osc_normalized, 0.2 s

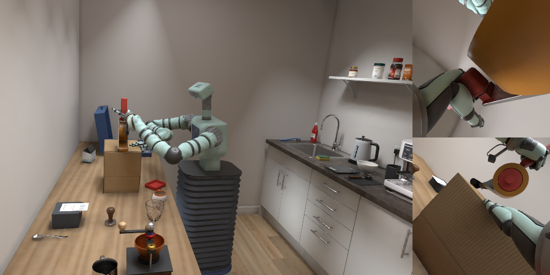R 432 -1 203, 44 13 -89, 86 24 46, 26, tips 46 87 62, 23 121 81, 4 129 85. L 592 25 464, 84 -53 11, 54 80 -26, 8, tips -15 -6 99, 15 -26 67, 4 -27 67. Base. Camera 634 1809 733, -31 -92 -21, -95 30 9

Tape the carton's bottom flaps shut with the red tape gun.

[0.000, 0.000, 0.000, 0.000, 0.000, 0.000, 0.73, 0.000, 0.000, 0.000, 0.000, 0.000, 0.000, 0.000, 0.000, 0.000, 0.001, 0.009, 0.007, -0.016, 0.001, 0.006, 0.81, 0.000, 0.000, 0.000, 0.000, 0.000, 0.000, 0.000, 0.000, 0.000, 0.000, 0.000, 0.000]
